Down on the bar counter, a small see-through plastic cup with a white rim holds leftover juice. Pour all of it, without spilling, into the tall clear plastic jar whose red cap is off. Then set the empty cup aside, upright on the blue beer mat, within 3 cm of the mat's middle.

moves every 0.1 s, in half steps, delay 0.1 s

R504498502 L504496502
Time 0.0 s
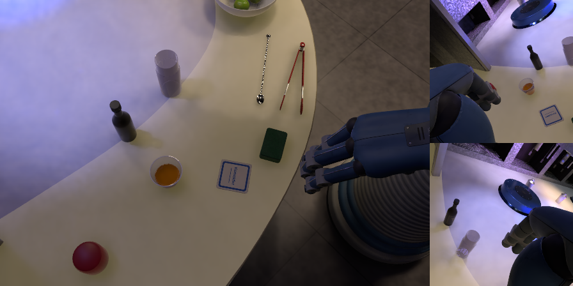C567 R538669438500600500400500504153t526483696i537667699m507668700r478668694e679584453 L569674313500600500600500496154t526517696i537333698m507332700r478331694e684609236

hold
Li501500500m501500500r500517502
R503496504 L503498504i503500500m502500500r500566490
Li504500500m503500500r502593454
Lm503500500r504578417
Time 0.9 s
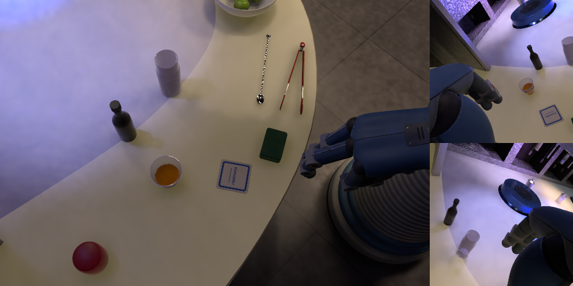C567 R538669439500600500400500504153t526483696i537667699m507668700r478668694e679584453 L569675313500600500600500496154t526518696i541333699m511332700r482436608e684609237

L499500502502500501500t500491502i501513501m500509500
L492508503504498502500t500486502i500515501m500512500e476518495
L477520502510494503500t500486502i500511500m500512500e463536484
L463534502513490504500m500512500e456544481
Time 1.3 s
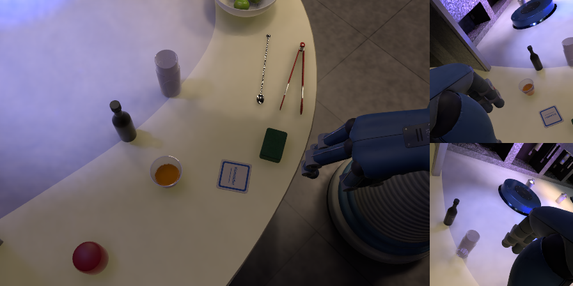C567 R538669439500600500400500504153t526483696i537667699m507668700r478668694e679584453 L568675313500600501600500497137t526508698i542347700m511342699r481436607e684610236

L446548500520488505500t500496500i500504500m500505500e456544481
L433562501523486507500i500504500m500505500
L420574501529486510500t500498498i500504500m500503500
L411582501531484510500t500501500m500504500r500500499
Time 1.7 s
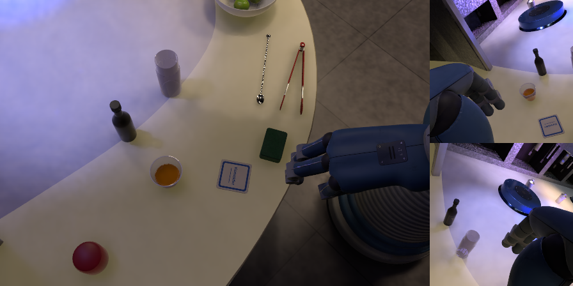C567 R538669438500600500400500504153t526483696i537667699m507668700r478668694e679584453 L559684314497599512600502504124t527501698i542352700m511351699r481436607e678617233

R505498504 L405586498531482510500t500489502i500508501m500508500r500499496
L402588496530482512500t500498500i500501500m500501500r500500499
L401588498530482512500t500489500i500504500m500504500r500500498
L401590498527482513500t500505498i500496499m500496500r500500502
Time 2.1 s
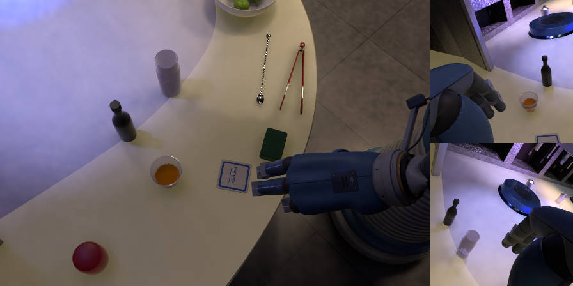C567 R538669439500600500400500504153t526483696i537667699m507668700r478668694e679584453 L542698314492596527599505514113t527495699i542356700m511356700r481435605e669624231

L402588499528482511500t500501500i500499500m500499500
L402588499527482513500t500505499i500497500m500497500r500500502
L402590499527482513500
L402590499529482514500
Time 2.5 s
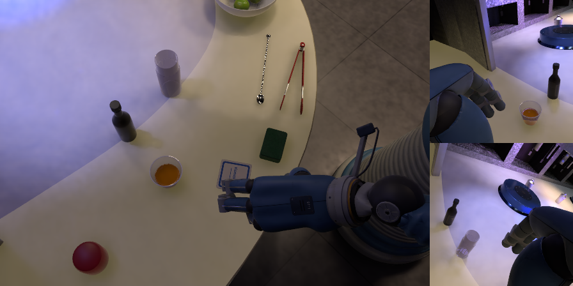C567 R538669439500600500400500504153t526483696i537667699m507668700r478668694e679584453 L525713315484590541597506524116t527496698i542354700m511354700r481435606e659632233

L402592499529482514500m500499500
L402590501530482512500
L403592502530480512500e421606521
L404592504530478512500e423622520
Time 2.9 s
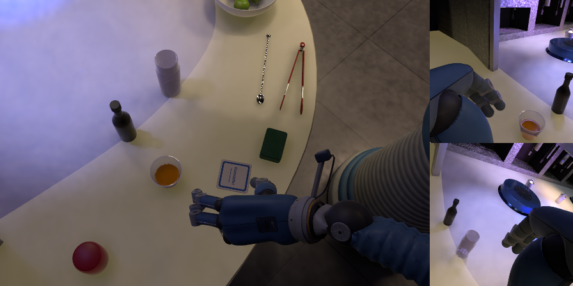C567 R538669439500600500400500504153t526483696i537667699m507668700r478668694e679584453 L507729315476582553594506533118t527497698i542354700m511353700r481435606e648642236

L407592508531478513500e427630522
L410590512533476514500e431636527
L421584515533478514500e441640525
L435574519531478513500e454654517
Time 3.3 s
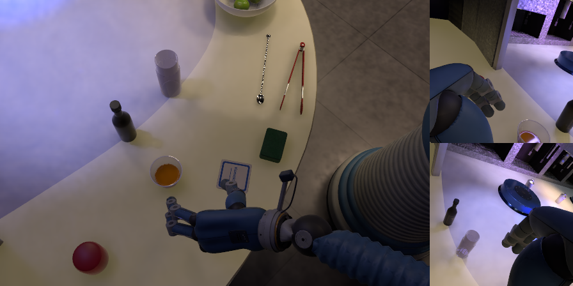C567 R538669439500600500400500504153t526483696i537667699m507668700r478668694e680584453 L491744317466570563590504544118t527497698i542354700m511353700r481435606e637658240

L453560519527480513500e469654509
L468546520523482511500
L480530514518484509500
L489518513514488507500
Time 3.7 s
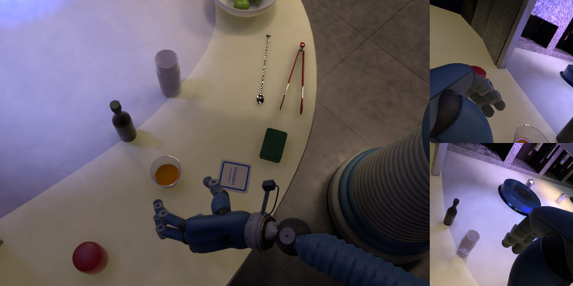C567 R538669439500600500400500504153t526483696i537667699m507668700r478668694e680584453 L482754320457558569585501552118t527497698i542354700m511353700r481435606e632679241

L494508508511492505500
hold
L501498503
hold
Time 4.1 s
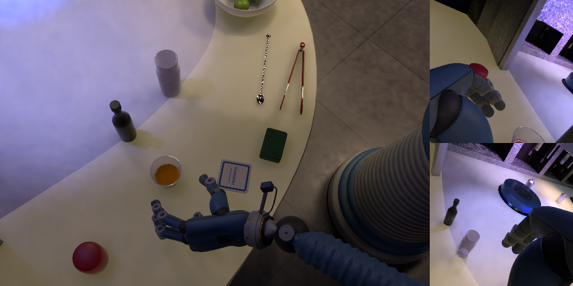C567 R538669439500600500400500504153t526483696i537667699m507668700r478668694e680584453 L480756321453554570583500556118t527497698i542354700m511353700r481435606e632689241

hold
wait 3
L505494504
L505492504
hold
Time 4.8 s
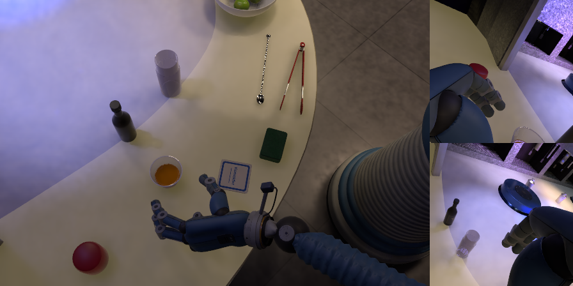C567 R538669439500600500400500504153t526483696i537667699m507668700r478668694e679584453 L480756322453553570583500556118t527497698i542354700m511353700r481435606e632690241

hold
hold
L503498504t500498500m500501500
L500504509t500494500i500508500m500509500
L496514518i500510500m500510500
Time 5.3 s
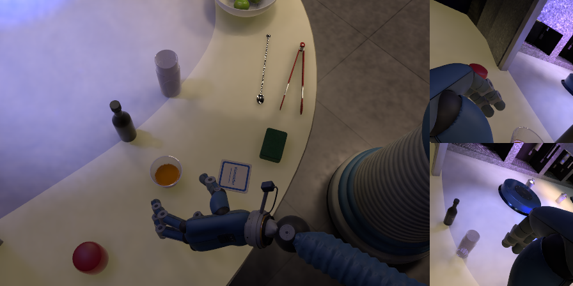C567 R538669439500600500400500504153t526483696i537667699m507668700r478668694e679584453 L481755322453553570583500556117t527497698i542354700m511353700r481435606e632689241

L487526531t500494500m500505500
L477536542t499495500m500503500
L472542553t499499500i500499500m500501500
L467544558t500494501i500502500m500504500r500500498
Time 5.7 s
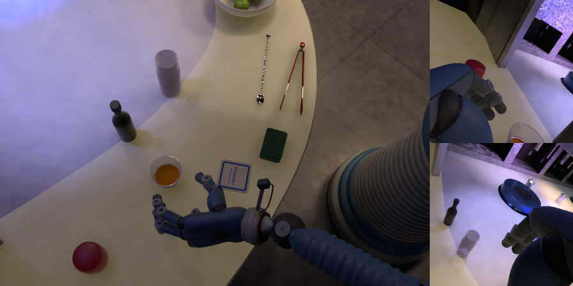C567 R538669439500600500400500504153t526483696i537667699m507668700r478668694e679584453 L478759326453553571583500555101t527490698i542363700m511362700r481435606e629692244

L467538559t500497500i500501500m500501500r500500501
L467532558t500494500i500502500m500502500r500500499
L474520549t500501500i500499500m500499500r500500501
L482510538t500501500
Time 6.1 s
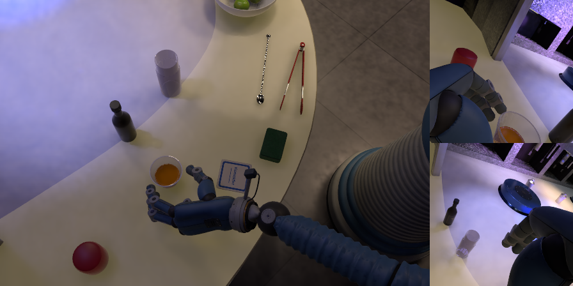C567 R538669439500600500400500504153t526483696i537667699m507668700r478668694e680584453 L472767335454553571584499555095t527485698i542364700m511365700r481435606e623698255

L491502522t500502500
hold
hold
hold
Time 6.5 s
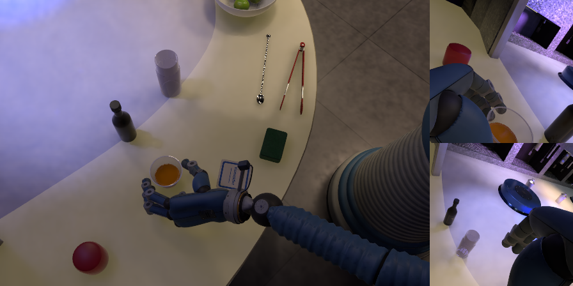C567 R538669439500600500400500504153t526483696i537667699m507668700r478668694e680584453 L469768339453553570583500556097t526486698i542364700m511364700r481435606e621699260

hold
hold
hold
L504498502
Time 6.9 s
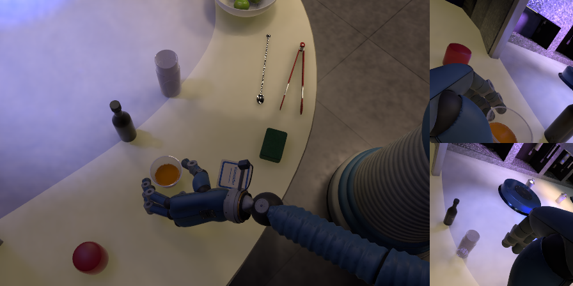C567 R538669439500600500400500504153t526483696i537667699m507668700r478668694e680584453 L469769340453553570583500556097t526486698i542364700m511364700r481435606e621700260

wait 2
L504498502t500495500i500504500m500505500
hold
L504498502i500504500m500505500
Lt500496500i500504500m500505500
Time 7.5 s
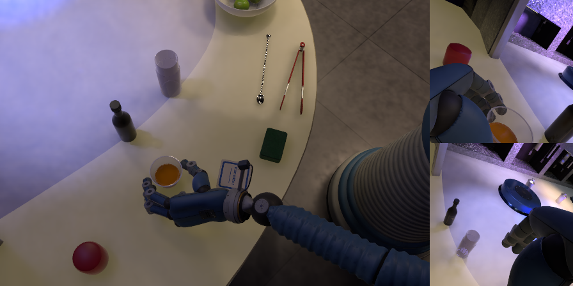C567 R538669439500600500400500504153t526483696i537667699m507668700r478668694e680584453 L469769339453553570583500556089t526482698i542367700m511368700r481435606e621700260

Lt500496500i500505500m500505500
Lm500505500
Lt500496500i500505500m500505500
Lt500496500i500505500m501505500
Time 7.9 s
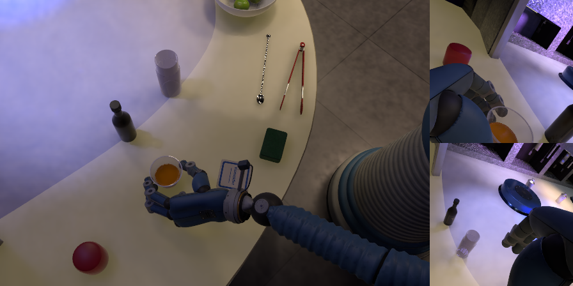C567 R538669439500600500400500504153t526483696i537667699m507668700r478668694e680584453 L469769339453553570583500556080t527478698i542372700m511374700r481435606e621700260

Lt500496500i500505500m501505500
Lt500496500i500500499m500505500
Lt500501500m500505500
Li500499500m500505500
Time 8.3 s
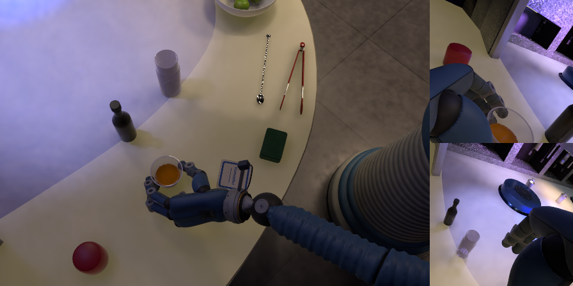C567 R538669439500600500400500504153t526483696i537667699m507668700r478668694e680584453 L469769339453553570583500556072t527475698i542375700m511380700r481435606e621700260

Lt500497499i500503500m500501499
Lt500492499i500504500m500501499r500500497
Lt500489499i500505500m500502499r500500495
hold
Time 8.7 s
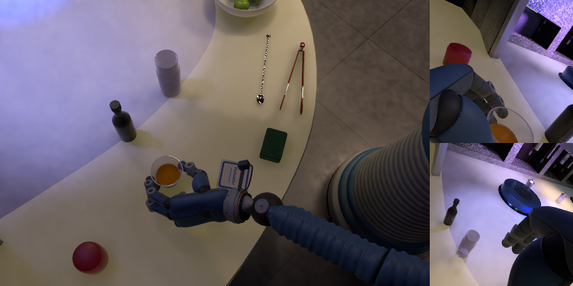C567 R538669439500600500400500504153t526483696i537667699m507668700r478668694e680584453 L469769339453553570583500556070t527475698i542376700m511381699r481435605e621700260

L504490502i500505499m500504499r500500495
L504480502i499505499m500505499r500500495
L503464508e493486514
L504446515r500499496
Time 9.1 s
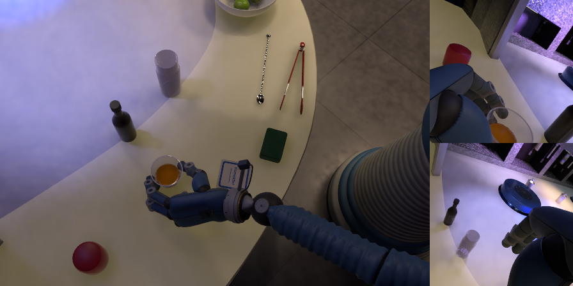C567 R538669439500600500400500504153t526483696i537667699m507668700r478668694e680584453 L469768339452553570583500556068t526473698i542377699m511382699r481435598e621700260

L503428530500498500500t501492499i500504500r500499496
L503416548
L502412572498498499500r500499496
L500412591498496499500
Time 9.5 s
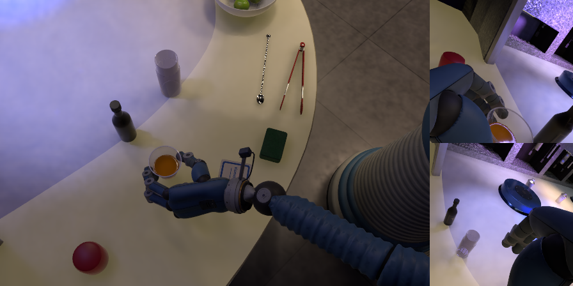C567 R538669439500600500400500504153t526483696i537667699m507668700r478668694e680584453 L469757344451552570582500557068t526473698i542377700m511382699r481434594e620694260

L499416606496496500500t502492500r500498498
L499422615494494499500r500498498e463458593
L498428622488494501500
L499434624481494502500
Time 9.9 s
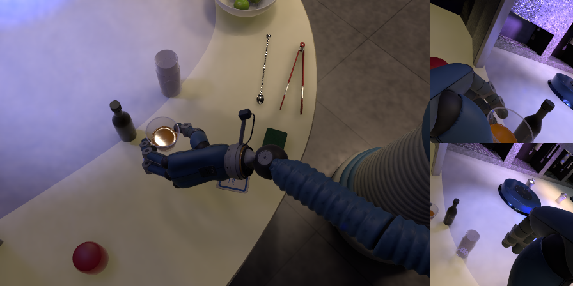C567 R538669439500600500400500504153t526483696i537667699m507668700r478668694e680584453 L468744361450554567580501559068t527473698i542377700m511382699r481432590e616684269

L500440623474496503500
L501448616470496503500
L501454603472496502500
L502464588475496501500
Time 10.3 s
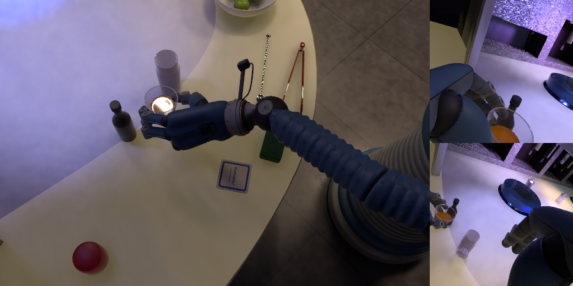C567 R538669439500600500400500504153t526483696i537667699m507668700r478668694e680583453 L467735380447562558579510561068t527473698i542377700m511382699r481431590e611675287

L502474568481498502500e490498598
L502482550e493512573
R504496497 L503490530495500502500
hold
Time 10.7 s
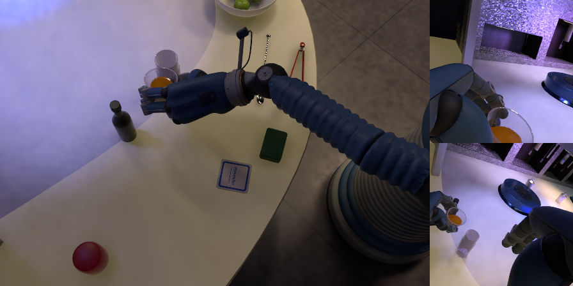C567 R538669439500600500400500504153t526483696i537667699m507668700r478668694e680584453 L467732391446568550578517560068t527473698i542377700m511382699r481431590e609671302

L504496502499500502500
hold
hold
Lt500491499i500505500m500505499
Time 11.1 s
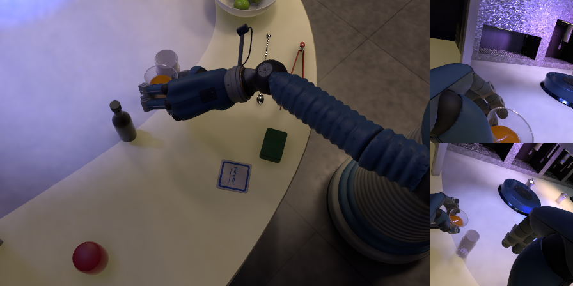C567 R538669439500600500400500504153t526483696i537667699m507668700r478668694e680584453 L467732392446568550578517560068t527473698i542377700m511382699r481431590e609671304

hold
hold
L502494505495502502500
L498490513488506501500
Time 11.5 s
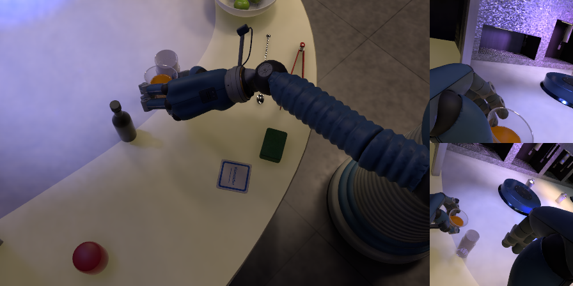C567 R538669439500600500400500504153t526483696i537667699m507668700r478668694e680584453 L467732392446568550578518560067t527473698i542378700m511382699r481431590e609671304

L494486526477512502500
L492482534470516503500
L491480540464518505500
L495478542463518508500
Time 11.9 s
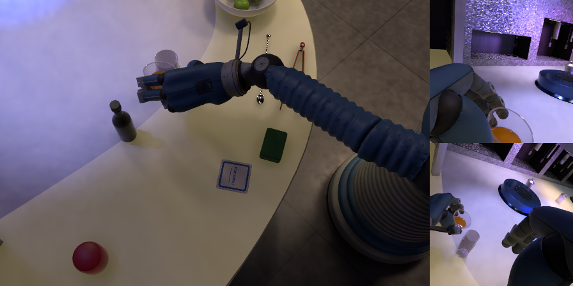C567 R538669439500600500400500504153t526483696i537667699m507668700r478668694e680584453 L465731396449573545582525552067t526473698i542378700m511382699r481431590e609670309

L497478538464518509500
L498480530467516508500
L500484522471514508500
L501486516476512508500
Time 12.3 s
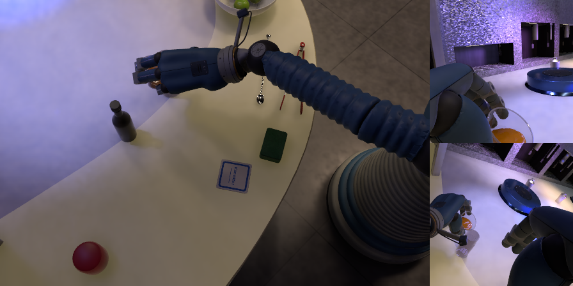C567 R538669439500600500400500504153t526483696i537667699m507668700r478668694e680584453 L464729402451580534585537536067t526473698i542378700m511382699r481431590e610668318

L502490510480512508500
L503490508480510508500
L502492505483510507500
L503492504483510507500
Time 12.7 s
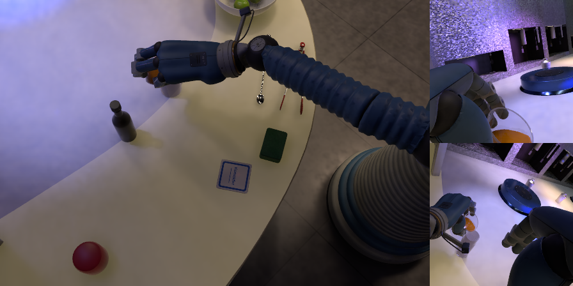C567 R538669439500600500400500504153t526483696i537667699m507668700r478668694e680584453 L463728404450582527586545525067t526473698i542378700m511382699r481431590e610667322

L501492503483510507500
L502492501483510507500
L502494501482510509500
L504496502483510507500
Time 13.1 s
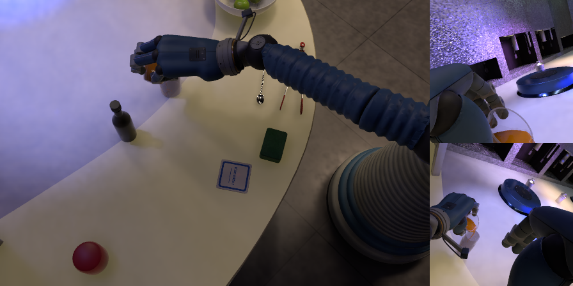C567 R538669439500600500400500504153t526483696i537667699m507668700r478668694e680584453 L462727405448582522585550515067t526473698i542378700m512382699r481431590e611667324

L503496504483510507500
L503496504483510507500
L504494502482510509500
L504496502482510509500
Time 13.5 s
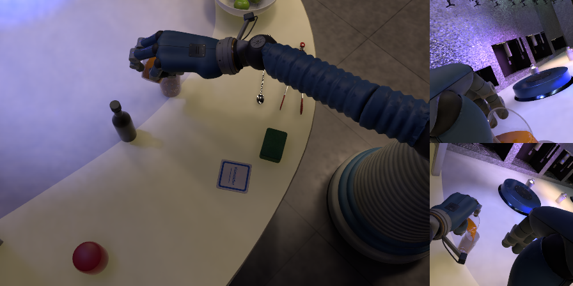C567 R538669439500600500400500504153t526483696i537667699m507668700r478668694e680584453 L462727406446582517584554505067t526473698i542378700m512382699r481431590e611666326

L504494502482510509500
L504496502482510509500
L505496504484510510500
L506496505484510510500
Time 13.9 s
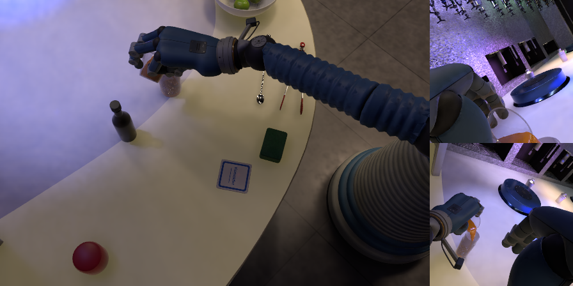C567 R538669439500600500400500504153t526483696i537667699m507668700r478668694e680584453 L461727406442581511581559494067t526473698i542378700m512382699r481431590e611666327

L506496505484510510500
L505494504484510510500
L505492504484510510500e498526517
L506492505484510510500e498528513
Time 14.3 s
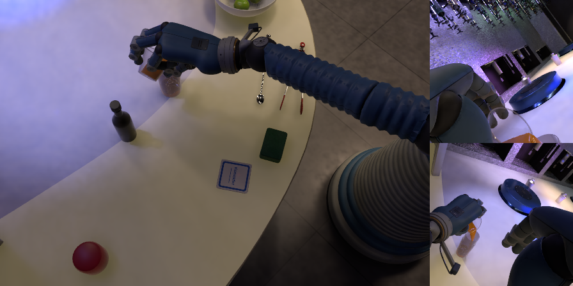C567 R538669439500600500400500504153t526483696i537667699m507668700r478668694e680584453 L461726408438578507576562483067t526473698i542378700m512382699r481431590e611666328

L507492504484510510500e498524513
L507494504484510510500
L506492505486510511500
L508492506486510511500
